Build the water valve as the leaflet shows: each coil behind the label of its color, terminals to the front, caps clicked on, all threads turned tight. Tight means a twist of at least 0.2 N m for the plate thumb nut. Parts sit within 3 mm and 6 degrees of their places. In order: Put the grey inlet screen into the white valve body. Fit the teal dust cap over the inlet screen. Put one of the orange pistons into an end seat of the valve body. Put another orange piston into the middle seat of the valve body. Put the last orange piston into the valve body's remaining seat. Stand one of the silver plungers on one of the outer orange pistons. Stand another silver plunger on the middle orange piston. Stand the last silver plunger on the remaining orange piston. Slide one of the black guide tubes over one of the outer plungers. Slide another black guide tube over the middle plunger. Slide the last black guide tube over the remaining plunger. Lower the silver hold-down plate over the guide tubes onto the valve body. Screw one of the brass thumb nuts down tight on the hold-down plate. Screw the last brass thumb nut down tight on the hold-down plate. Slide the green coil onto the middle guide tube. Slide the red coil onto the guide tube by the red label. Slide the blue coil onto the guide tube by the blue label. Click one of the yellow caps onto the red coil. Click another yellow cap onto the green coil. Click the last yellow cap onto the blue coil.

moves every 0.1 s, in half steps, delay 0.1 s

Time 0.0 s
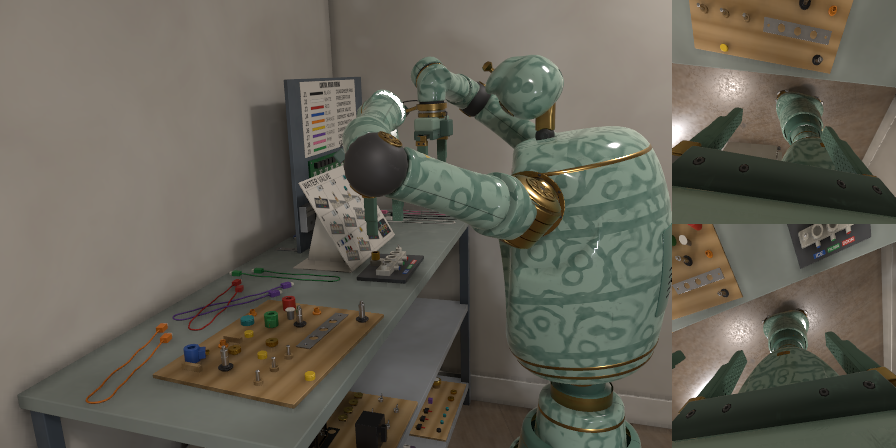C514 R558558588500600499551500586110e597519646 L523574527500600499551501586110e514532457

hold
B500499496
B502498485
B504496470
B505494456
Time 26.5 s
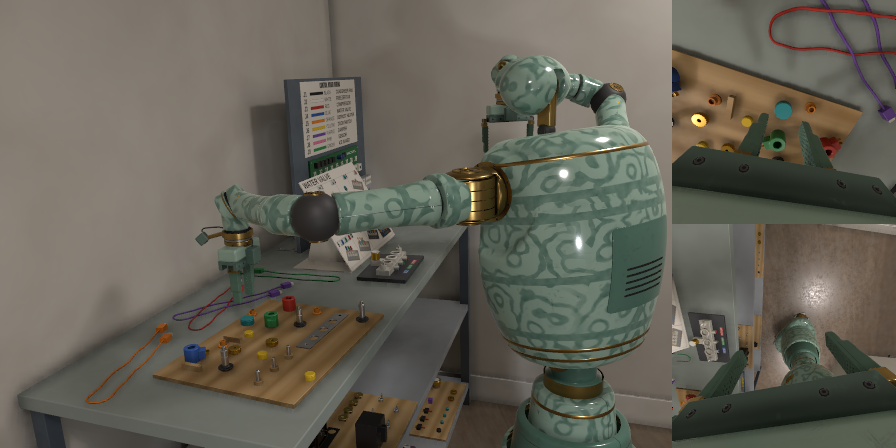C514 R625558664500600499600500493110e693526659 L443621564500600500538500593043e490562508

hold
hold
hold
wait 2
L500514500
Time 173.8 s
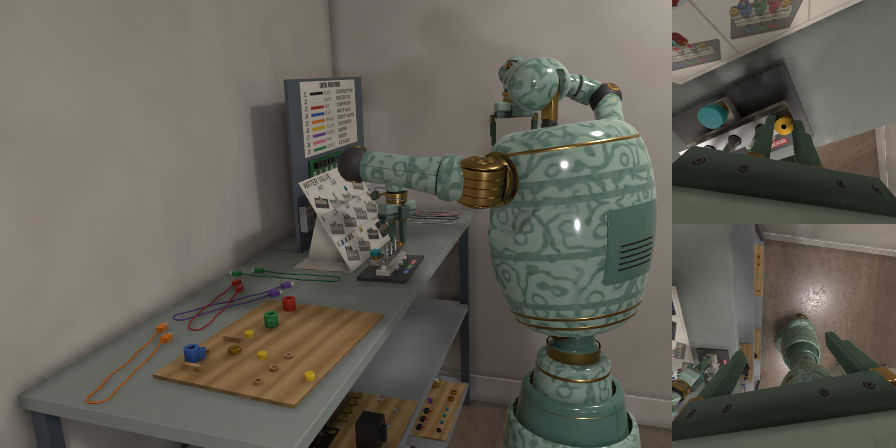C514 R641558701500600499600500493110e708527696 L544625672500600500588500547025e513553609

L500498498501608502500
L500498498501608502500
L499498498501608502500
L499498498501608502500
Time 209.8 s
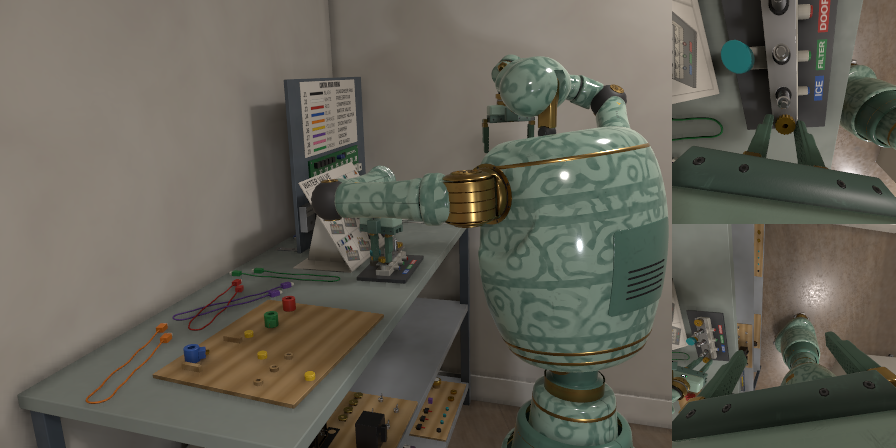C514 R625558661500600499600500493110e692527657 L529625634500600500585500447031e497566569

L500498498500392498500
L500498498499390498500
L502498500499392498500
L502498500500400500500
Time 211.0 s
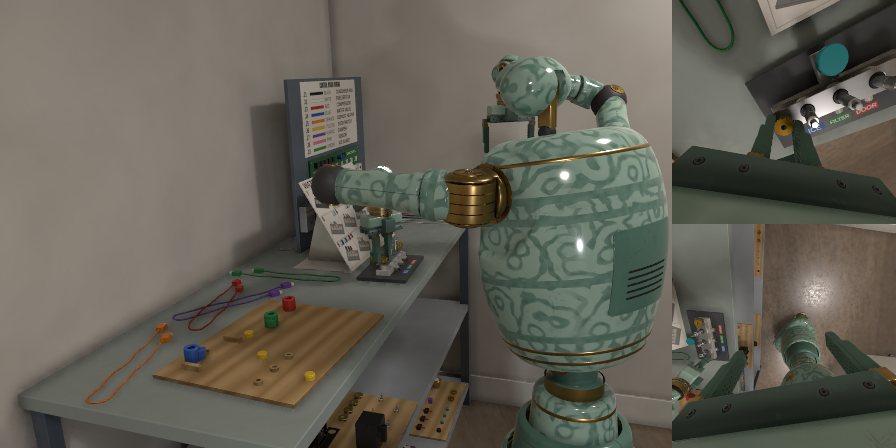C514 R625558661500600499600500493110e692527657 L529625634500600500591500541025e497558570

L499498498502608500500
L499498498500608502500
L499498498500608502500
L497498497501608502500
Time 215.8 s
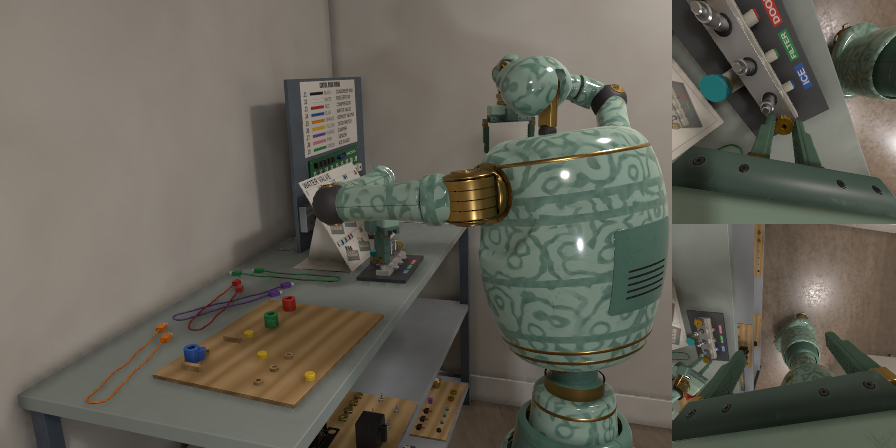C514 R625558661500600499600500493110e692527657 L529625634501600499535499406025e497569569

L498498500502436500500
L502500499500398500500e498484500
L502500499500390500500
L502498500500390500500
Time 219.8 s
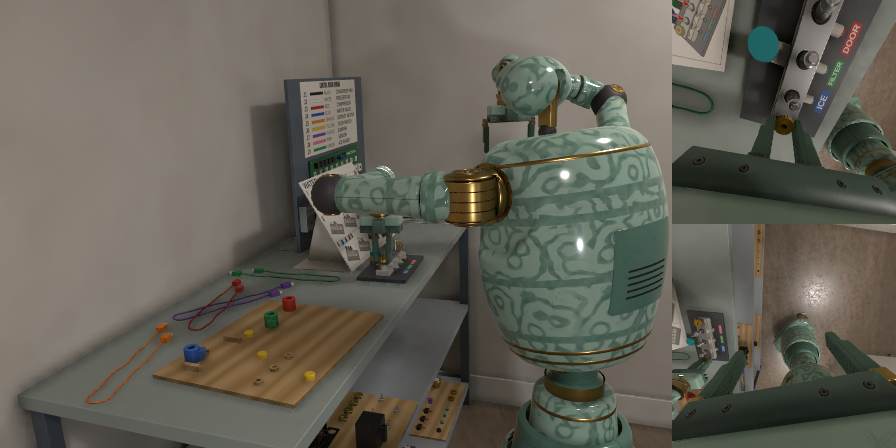C514 R625558661500600499600500493110e692527657 L529625634500600500592500460025e497563569

L498498500501608502500
L498498500501608502500e501536496
L496498499501594502510
L498498500501518502506
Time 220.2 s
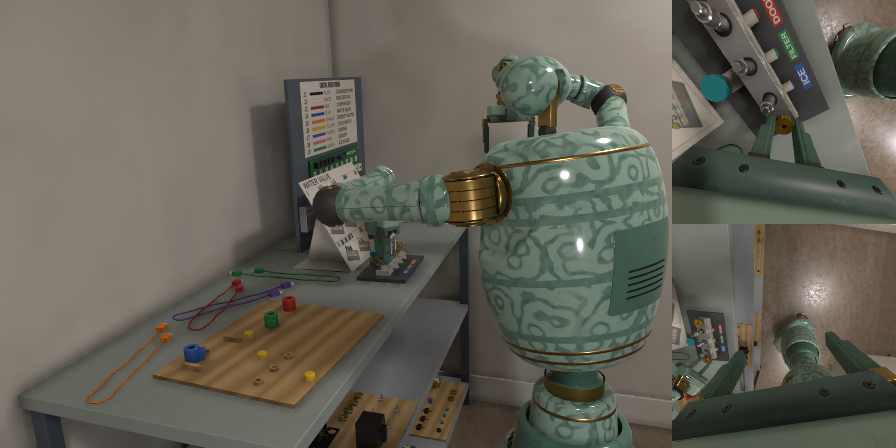C514 R625558661500600499600500493110e692527657 L529625634500600499535499406027e497570569

L500500498500436500500
L502500499500398498500
L500500500500390498500
L500498500500390500500
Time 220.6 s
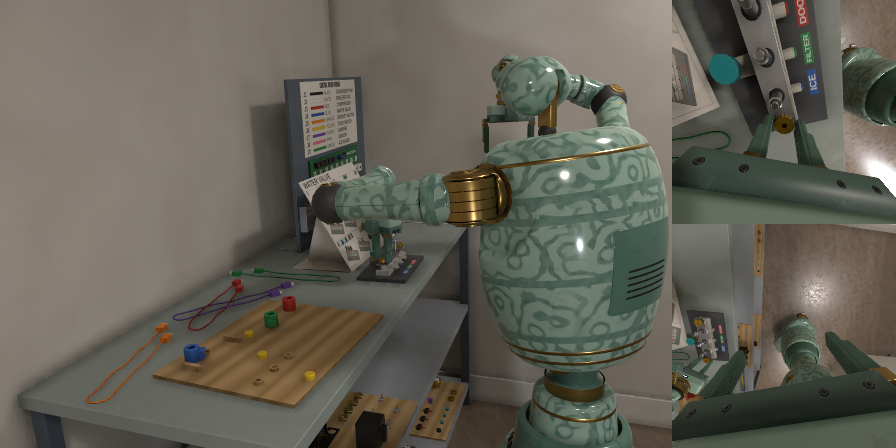C514 R625558661500600499600500493110e692527657 L529625634500600500572500431031e497568569

L500498500498392500500
L502498499499392498500
L502498499500392498500
L500498498500392498500
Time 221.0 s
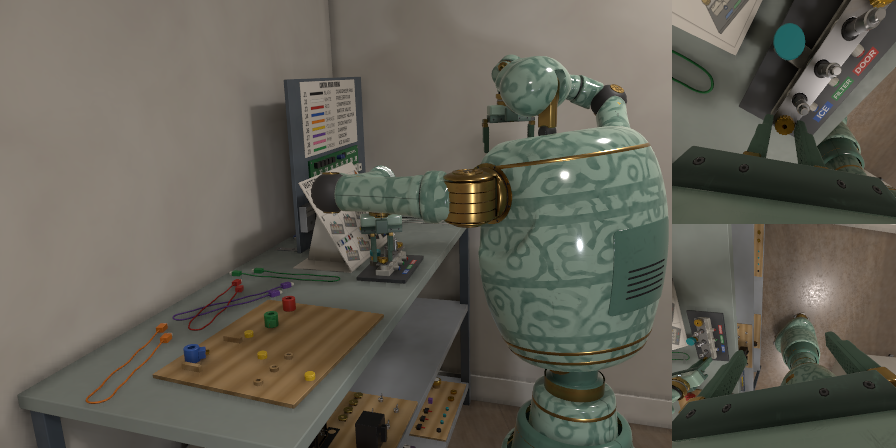C514 R625558661500600499600500493110e692527657 L529625634500600500600500507031e497562570

L500498500500408498469
L500498500500484500500
L498500500500564502500
L500500500500602502500
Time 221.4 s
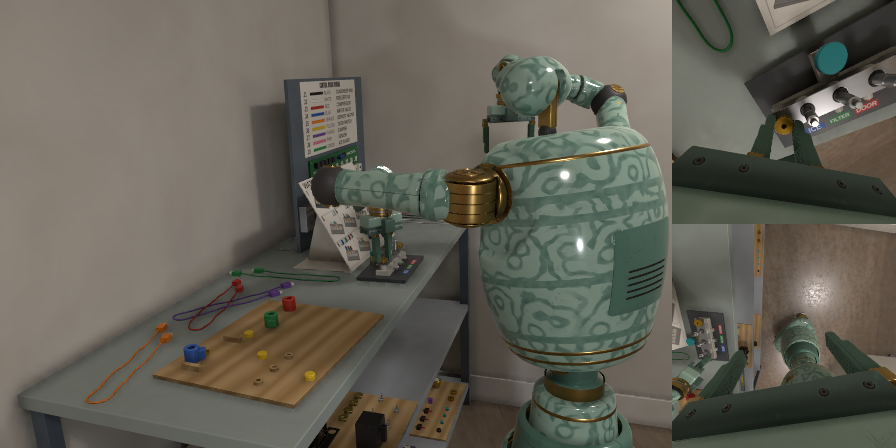C514 R625558661500600499600500493110e692527657 L529625634500600500592500540025e497558570

L498500500501610502500
L498500500501610502500
L498498500501608502500
L498498500501608502500
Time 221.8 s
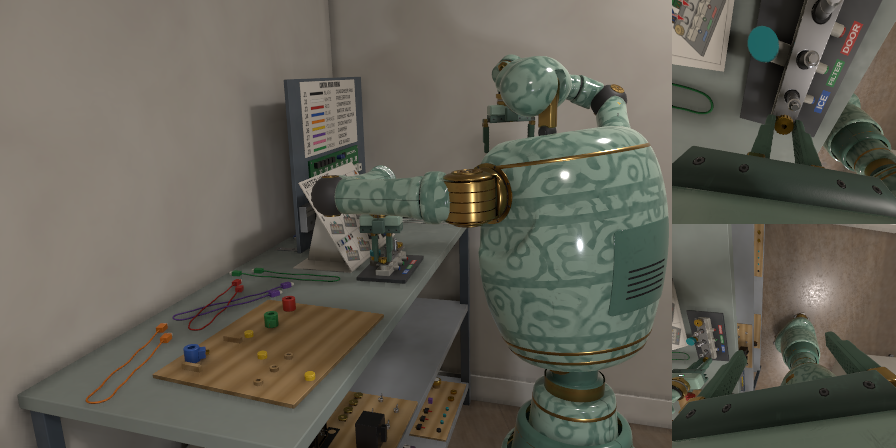C514 R625558661500600499600500493110e692527657 L529625634500600500592500460025e497564569

L498498500501608502500
L498498500501608502500
L498498500501592502510
L498498500501516502506
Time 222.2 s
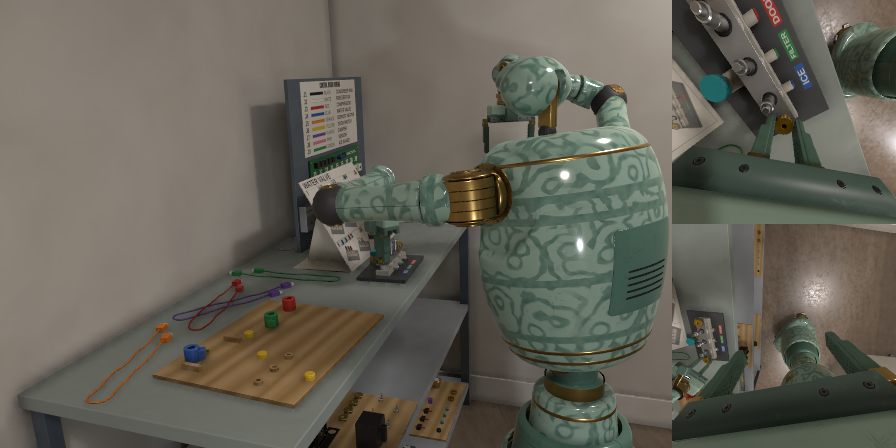C514 R625558661500600499600500493110e692527657 L529625634501600499535499406025e497569569

L499500498502436500500
L500500498500400500500
L502498500500392500500
L502498500500390500500
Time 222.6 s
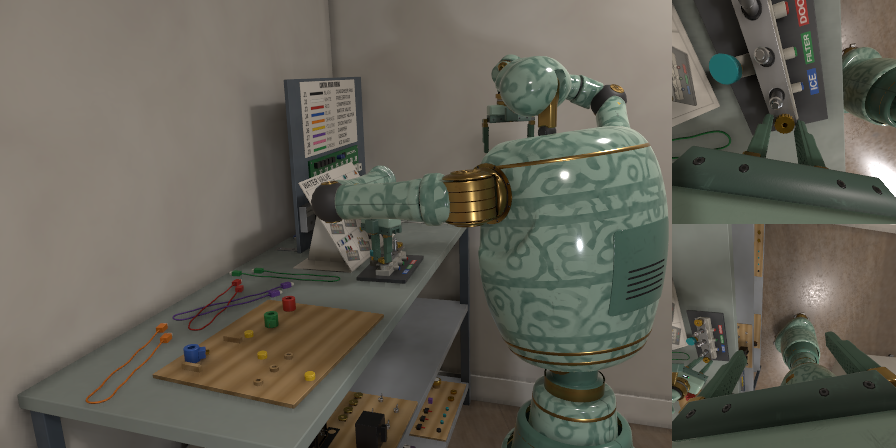C514 R625558661500600499600500493110e692527657 L529625634500600500572500431031e497567569

L500498498500392498500
L500498498500392498500
L500498500499392498500
L502500500499392498500
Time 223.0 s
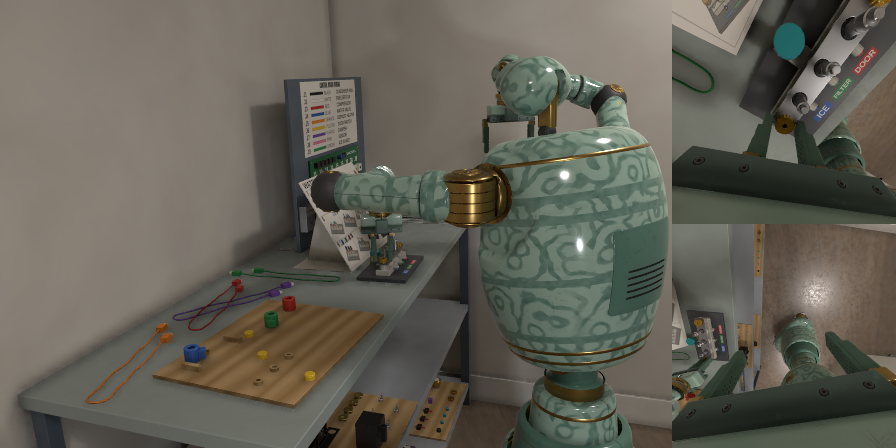C514 R625558661500600499600500493110e692527657 L529625634500600500600500507031e497561570

L502500500500400498500
L500498498500438500500
L500498498500478500500
hold
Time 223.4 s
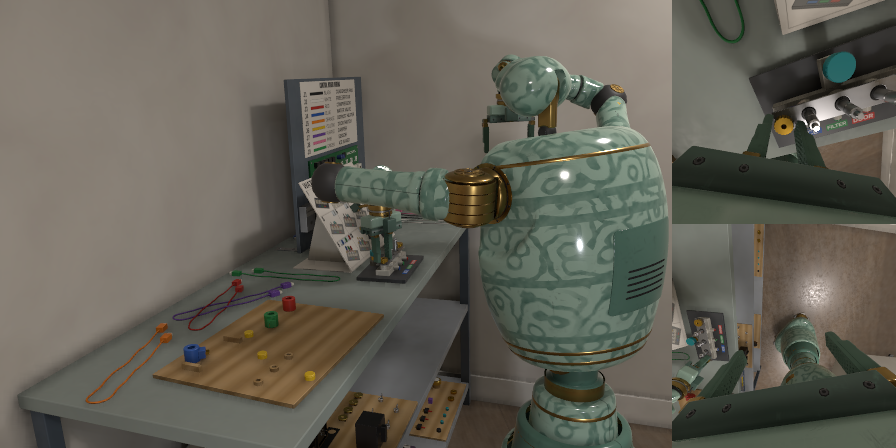C514 R625558661500600499600500493110e692527657 L529625634500600500579500561031e498556570

hold
L500498500500546500469
L500498498500592500500
L500500498502608500500
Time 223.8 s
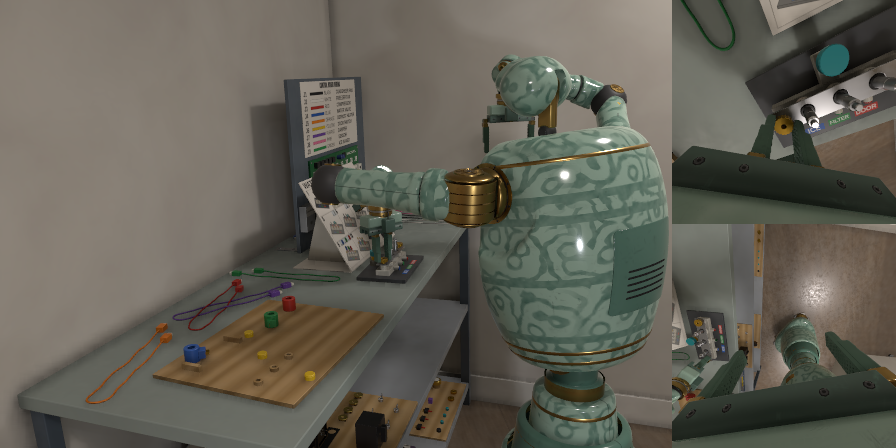C514 R625558661500600499600500493110e692527657 L529625634500600500591500541025e498557570

L500500498501608502500
L499500498501608502500
L499500498500610502500
L499500498500608502500
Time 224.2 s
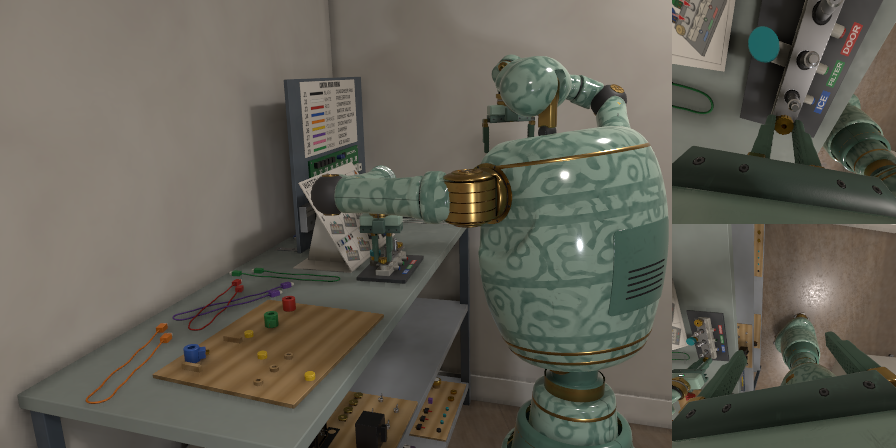C514 R625558661500600499600500493110e692527657 L529625634500600500592500461025e497563569

L499500498501608502500
L498500500501608502500e502532499
L496500499501594502510
L496500499501516502506
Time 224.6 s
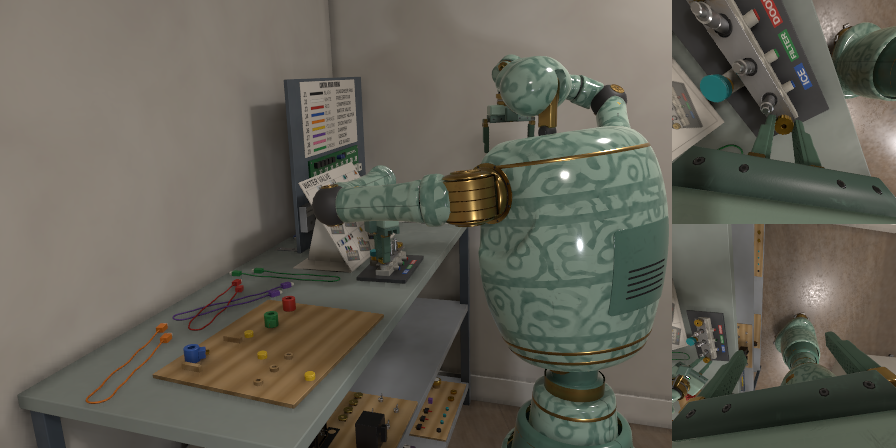C514 R625558661500600499600500493110e692527657 L529625634500600500535500406029e497569569

L500500498500434500500
L502498500500398500500
L502498500500392500500
L500498498500392498500
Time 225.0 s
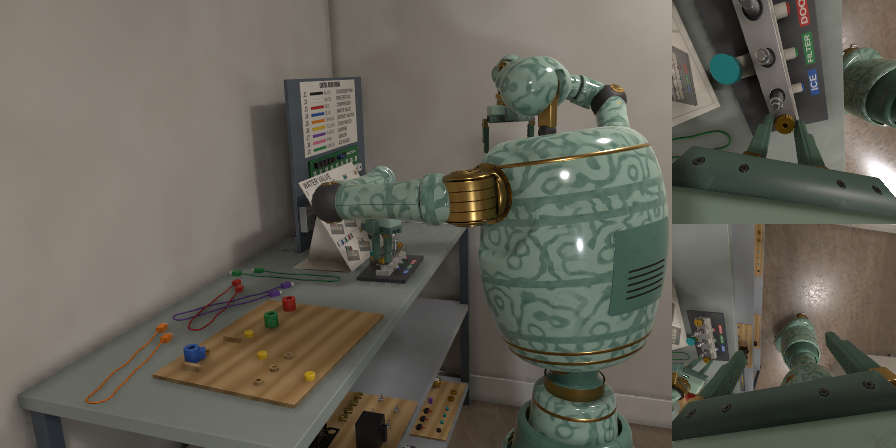C514 R625558661500600499600500493110e692527657 L529625634499600500573501431031e497568569

L500498498500392498500
L500498500499392498500
L502498500499392498500
L502498499500392498500
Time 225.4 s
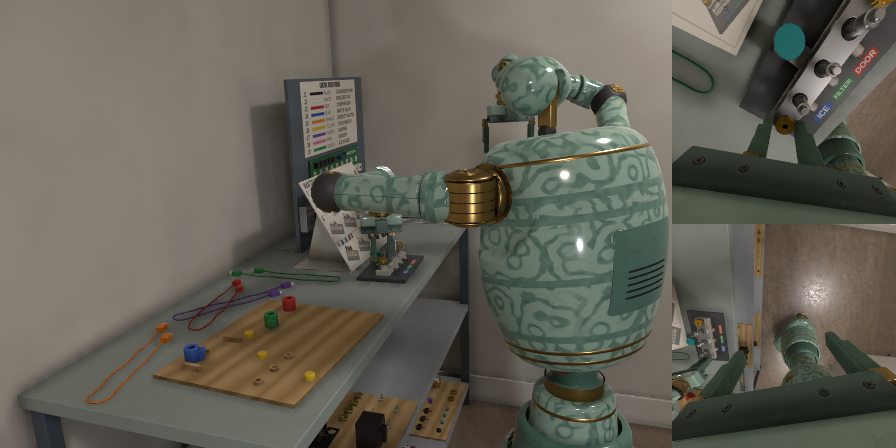C514 R625558661500600499600500493110e692527657 L529625634500600500600500507031e497562570

L500498498500408498470
L500498498500484500500
L500500500500564502500
L500500500500602500500
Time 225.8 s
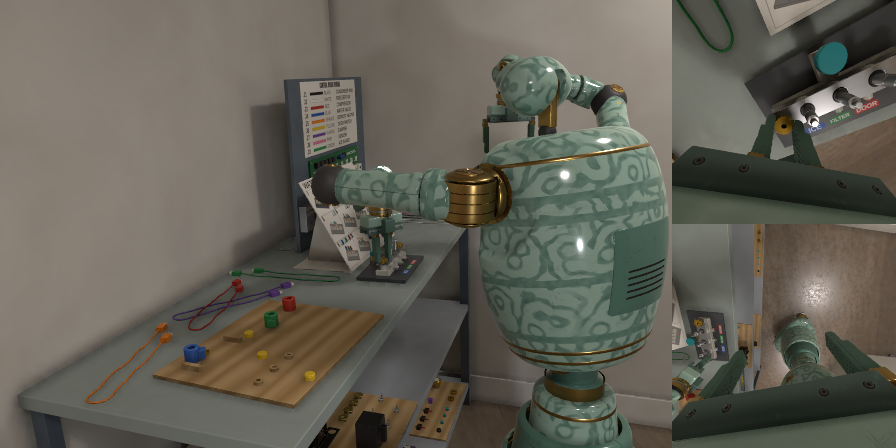C514 R625558661500600499600500493110e692527657 L529625634500600500592500540025e497558570

L500500500500608500500
L499500498501610502500
L499500498501608502500
L498500500501608502500
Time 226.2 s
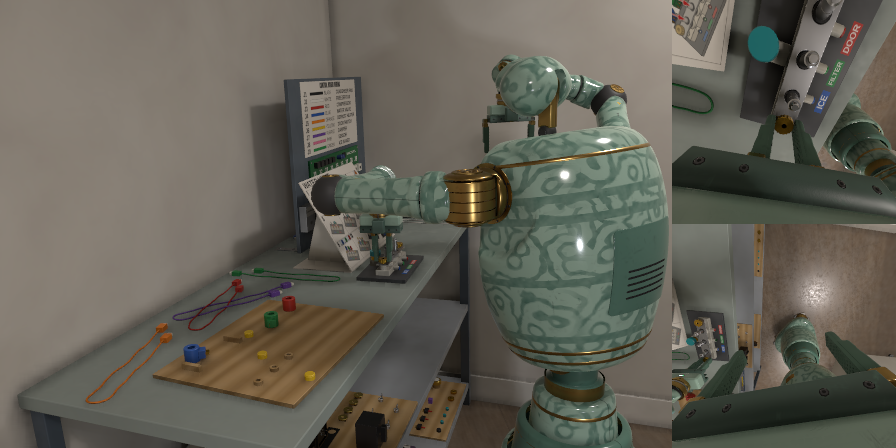C514 R625558661500600499600500493110e692527657 L529625634500600500592500460025e497563569

L498500500501608502500
L498500500501608502500
L498500500501594502510
L498498500501518502506
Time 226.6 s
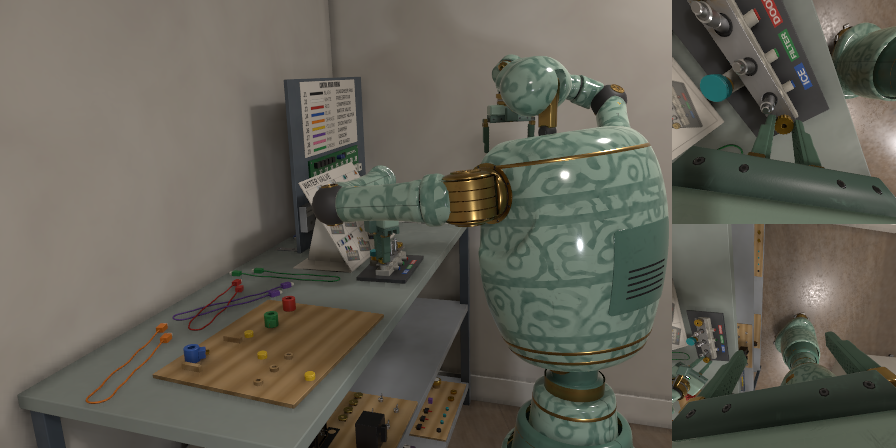C514 R625558661500600499600500493110e692527657 L529625634501600500535500406025e497569569

L498498500500436500500
L500500498500398500500
L500500498500390500500e500482502
L502498500500390498500
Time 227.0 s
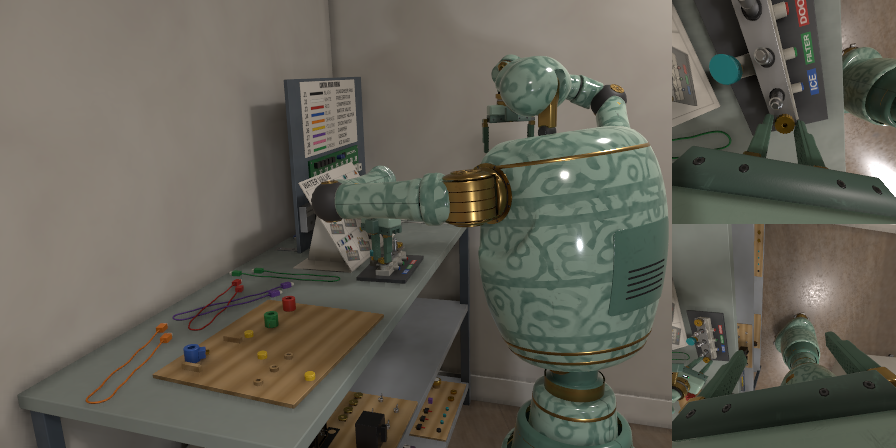C514 R625558661500600499600500493110e692527657 L529625634499600500572500431031e497567569

L500498500499392498500
L500498500499392498500
L502498499500392498500
L502498499500392500500
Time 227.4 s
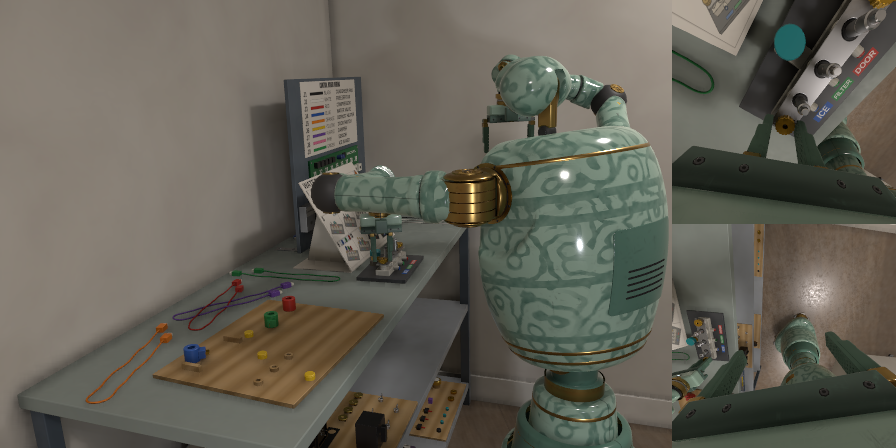C514 R625558661500600499600500493110e692527657 L529625634500600500600500507031e497562570

L500498498500408500470
L500498500500484500500
L500500500500564500500
L500500498500602500500
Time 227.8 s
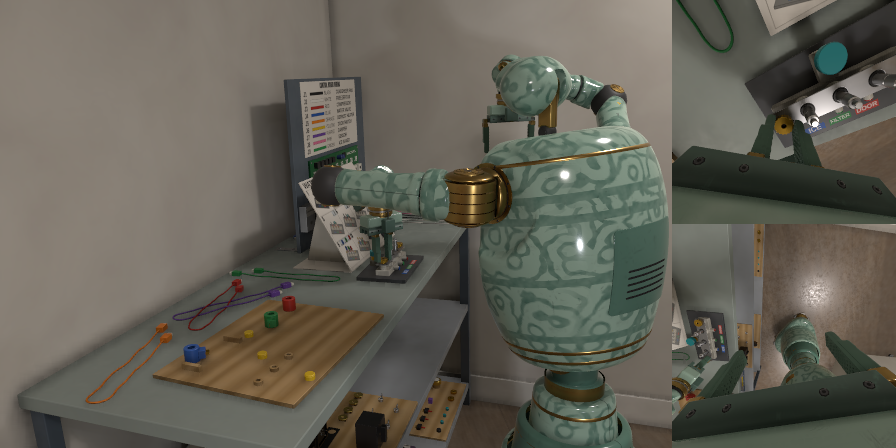C514 R625558661500600499600500493110e692527657 L529625634500600500592500540025e497558570

L500500498500610500500
L499500498500608502500
L498500500501608502500
L498498500501608502500
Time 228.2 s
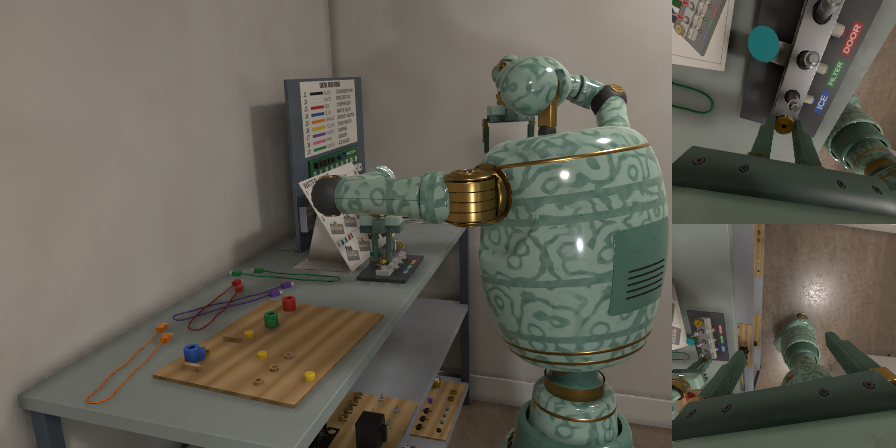C514 R625558661500600499600500493110e692527657 L529625634500600500592500461025e497564570

L498498500501608502500
L498498500501608502500
L498498500501594502510
L498498500501518502506
